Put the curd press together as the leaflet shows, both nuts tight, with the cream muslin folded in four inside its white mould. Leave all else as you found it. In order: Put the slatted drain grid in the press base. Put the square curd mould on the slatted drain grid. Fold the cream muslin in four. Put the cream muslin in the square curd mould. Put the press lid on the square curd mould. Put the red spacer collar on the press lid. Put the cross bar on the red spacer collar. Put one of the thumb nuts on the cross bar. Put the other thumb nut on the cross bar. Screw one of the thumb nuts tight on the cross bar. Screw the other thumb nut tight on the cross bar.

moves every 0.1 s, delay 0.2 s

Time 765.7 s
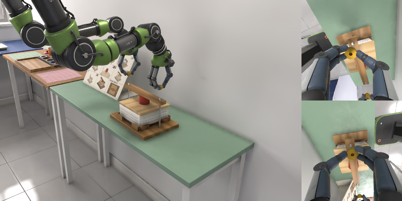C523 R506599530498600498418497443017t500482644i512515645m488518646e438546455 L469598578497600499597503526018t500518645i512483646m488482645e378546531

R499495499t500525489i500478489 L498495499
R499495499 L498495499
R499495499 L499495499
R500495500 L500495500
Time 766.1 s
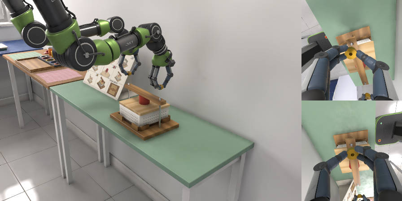C523 R507598530498600498418497443017t500482644i512514644m488518646e438546455 L469598578497600499597503526018t500518645i512483646m488482645e378546531

R500495501t500526488i500480491
R501496501 L500496500
R500496500500499500500 L499496500
R500496500 L499495500
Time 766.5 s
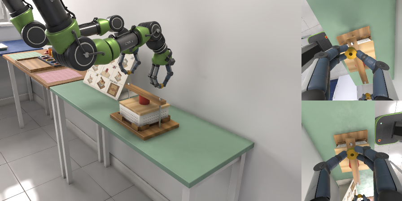C523 R507597530498600498418497443017t500481644i512514644m488518646e438546455 L469597578497600499597503526018t500518645i512483646m488482645e379546531

R499496499
hold
hold
hold
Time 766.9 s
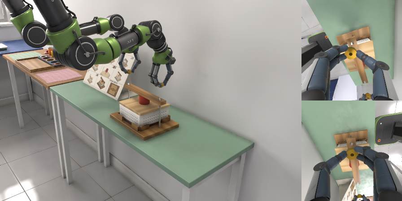C523 R507596531498600498419497442017t500481644i512514644m488518646e438546455 L469596578497600499597503526018t500518645i512483646m488482645e379546531

R500506499500500501500 L499507499501500501500
R500514498 L499514499501499502500
R500521498 L499523499502499502500
R499525497501501501500 L500526499502500502500
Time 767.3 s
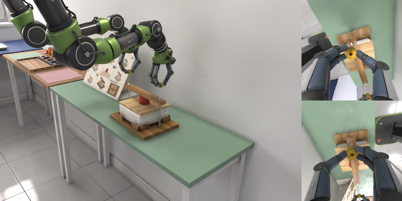C523 R507598530497600498419496442017t500481644i512514644m488518646e438545455 L469599579496600500596504526018t500518645i512483646m488482645e379545531

R499524498 L500525499
R499521498 L499521499
R499513499 L499513499
hold
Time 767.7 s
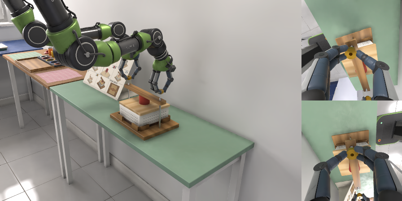C523 R507606530496600498418496443017t500481644i512514644m488518646e439546455 L469606578494600501596506526018t500518645i512483646m488482645e380545531

hold
R499500499
hold
hold
R499500499500500499500 L499500500
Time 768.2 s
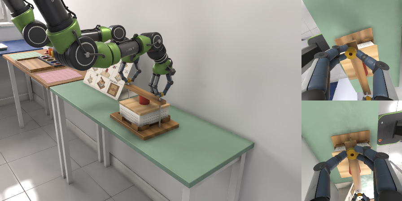C523 R507607530496600499418496443017t500481644i512514644m488518646e439546455 L469608578494600501596505526018t500518645i512483646m488482645e380545531

R499501499 L500502500
R499503499 L500503500500500499500
R499504499 L500504500
R499505499 L499505500
R499505499 L499505499
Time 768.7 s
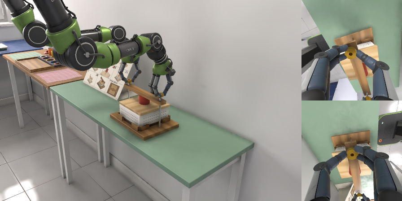C523 R507608530497600498418496443017t500481644i512514644m488518646e438546455 L470609579495600501596505526018t500518645i512483646m488482645e380545531

R499504499 L499504499
hold
hold
hold
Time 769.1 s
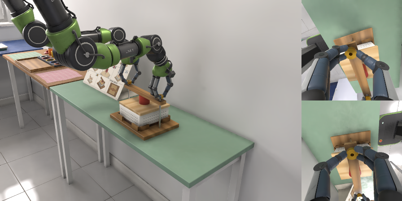C523 R507610530497600499418496443017t500481644i512514644m488518646e438546455 L469610579495600501596505526018t500518645i512483646m488482645e380545531

hold
R500500499500507500500t500524490i500482492m500477489 L500501499500507500500t500477490i500521491m500523490
R499500499500517500500t500518493i500486494m500481492 L500501499500517500500t500482493i500517493m500519492
R499500499500531500500t500514496i500489496m500484494 L500501498500531500500t500485495i500514495m500516493
R499501499500544500500t500512497i500491497m500486495 L500501498500545500500t500488496i500512495m500514494
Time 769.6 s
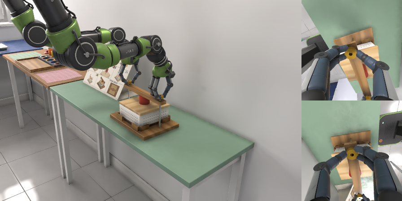C523 R507610530497600499416496445018t500481645i512514644m488518645e438545455 L469610579495600501597505523018t500518645i512483646m488482645e380545532

R499501499500558500500t500511497i500493498m500488495 L499502497500558500500t500489496i500510496m500513495
R500501499500568500500t500510497i500494498m500489496 L499502497500568500500t500490497i500509497m500511496
R500501499499574499500t500509497i500495498 L499501496499574500500t500490497
R500501499499576499500m500490496 L499501496499577500500t500491498i500508498m500510497
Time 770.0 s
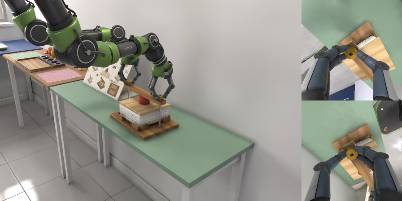C523 R507610530496600501400496500019t500480645i512514645m488518646e440543460 L469610578496600505594506466019t500519645i512483646m488482645e382543536

R500501499499577499500i500495498 L498501496499578500500m500509497
R500501499499577499500t500507498 L498501496499578500500
R500500499499577500500 L497501497498577501500i500507497m500508497
R500500499499577500500i500495499m500491497 L497501497498577501500t500491497
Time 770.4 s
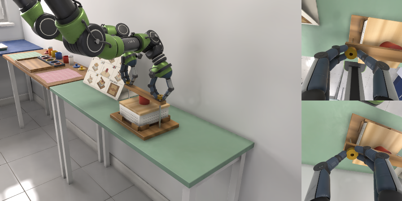C523 R507610530498600504426496567019t500481645i512515645m488518645e446535472 L469610578500600507548506412020t500519646i512483646m488482645e391536543

R500500498501577500500 L497501497499577501500
R500500498503577499500i500496499 L496501497500578500500i500507498
R500500498504577499500 L496501498502578500500t500492498
R500500498504577500500 L495500498502578500500m500507498
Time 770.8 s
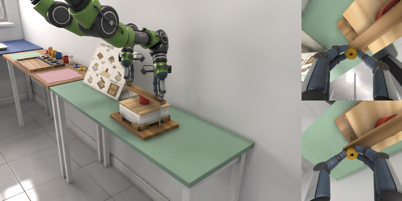C523 R506610530502600505500495600019t500480645i512515645m488518645e456523481 L469610578505600505467506406020t500519645i512483646m488483645e404524548

R500500498503578502500 L496500499502578501500
R501500498502578503500 L496500499501577503500
R501500498501578505500 L497500500501577504500
R501500498499577505500 L497500501501577504500
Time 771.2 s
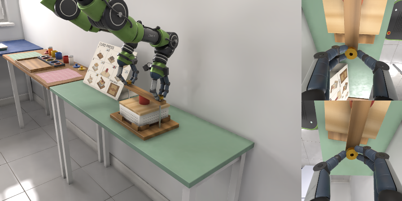C523 R506610530508600504580492559019t500480645i512515645m488518645e462520479 L468610578509600500404509472020t500519645i512482646m488483645e409520546

R501500498500577504500 L497501501501578504500
R500500498500577503500 L498501501502578502500
R500501498501578501500 L498501501502578502500
R499501498502578501500m500493498 L498500501502578501500
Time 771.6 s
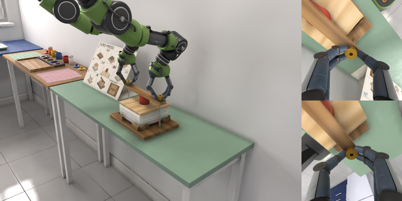C523 R507610531505600498599495490020t500479645i512514644m488517645e461527471 L468610578505600495410506543020t500519646i512482646m488483645e406527539

R499501498502578500500 L499500501502578501500
R499500498502578500500 L499501501502577500500
R499500498501577500500 L500501500501577500500
R499501498501576499500 L500501500501576499500
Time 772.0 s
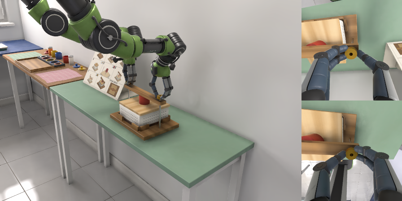C523 R507610530501600495549495413020t500479645i512514644m488517645e452539460 L469610579498600494483506598020t500519646i512482646m488482645e394538532

R499501499502567499500 L500500500501568499500
R499501499502556499500 L500500500502557499500t500491497
R499500499502541499500 L500500500502541499500
R500500499501529499500 L500500500501529499500
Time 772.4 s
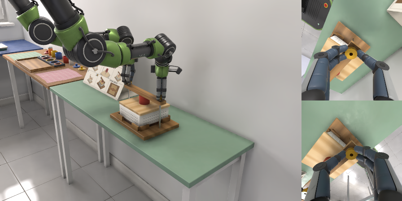C523 R507610530498600495483495402020t500479645i512514644m488517645e443544454 L469610579495600496549506587020t500519646i512482646m488482645e384544530

hold
R500500500500508499500 L500500500500508499500
hold
hold
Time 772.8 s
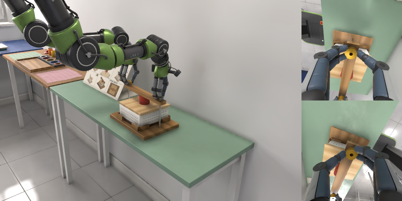C523 R507610530497600497453496412020t500479645i512514644m488517645e440545454 L469610579494600499574505567020t500519646i512482646m488482645e381545530

hold
hold
R499500500500498500500t500504499i500499500m500496499 L499500500500498499500t500495498i500504499m500503499
R499499500500496500500t500499500i500499500m500499500 L499499500500495499500t500501500i500501500m500501500
R499497500500491499500t500498500i500501500m500501500 L499497499499491499500t500502500i500499500m500499500
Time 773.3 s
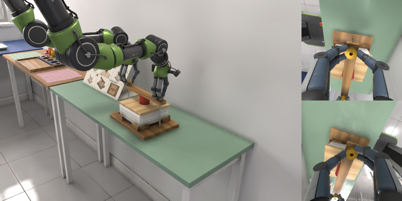C523 R507610530498600497452496412020t500479645i512515645m488518646e440545454 L469610579495600499575504566020t500519645i512482646m488482645e381545530

R499494500500485499500t500497500i500503500m500503500 L498494499499485499500t500503500i500497500m500498500
R499493500500477499500t500496500i500504500m500504500 L498493499499477498500t500503500i500496500m500496500
R499492500500468500500t500495500i500508500m500506500 L498492499500468498500t500507500i500493500m500492500
R498495499500454500500i500508501m500506500 L498495499500454499500i500494500m500493501
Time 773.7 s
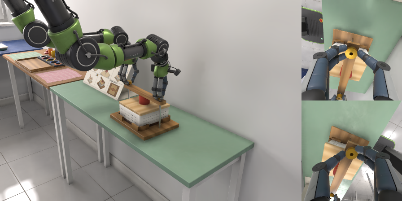C523 R507609530499600497465496406026t500476645i512518645m488521646e441545454 L469609579496600497565504576026t500522646i512479646m488480645e381545529

R498497500500441500500i500507501 L498496499501442500500t500504500m500496501
R498498500500432500500i500504501 L499498499501432500500
R499498501500428501500m500501501 L499498500501428500500
R499498500500427501500 L499499500501426500500
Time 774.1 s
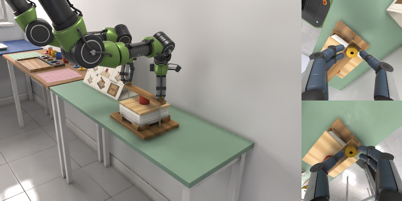C523 R507608530502600495521495402037t500472645i512525646m488526646e446542456 L468608578499600496514505599038t500528646i512474646m488473646e387542530

R499498500500426501500i500501501 L498499500501426501500
R498498499500426501500 L498498500501426501500
R497498499500426501500 L497497500500426501500
R497498498500426502500 L497497499500426501500
